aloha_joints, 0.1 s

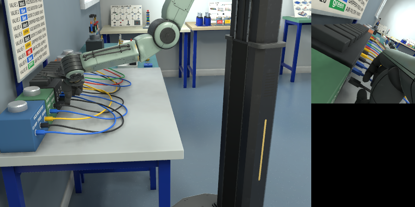R joints 2 20 60 -52 -85 113, 603 -202 897, 13 -28 -95, -26 -94 24, 9, tips 22 37 129, 24 77 131, 8 52 89, -14 49 79. Torso joints 828. Base. Camera 667 1139 1357, -29 -89 -35, -95 32 -1
[0.036, 0.355, 1.051, -0.913, -1.491, 1.967, 0.08, 0.022, 0.037, 0.129, 0.024, 0.077, 0.131, 0.008, 0.052, 0.089, -0.014, 0.049, 0.079, 0.828, 0.000, 0.000, 0.000]

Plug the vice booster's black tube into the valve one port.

[0.036, 0.355, 1.051, -0.913, -1.492, 1.966, 0.07, 0.022, 0.036, 0.129, 0.024, 0.075, 0.131, 0.008, 0.052, 0.089, -0.014, 0.048, 0.079, 0.828, 0.000, 0.000, 0.000]
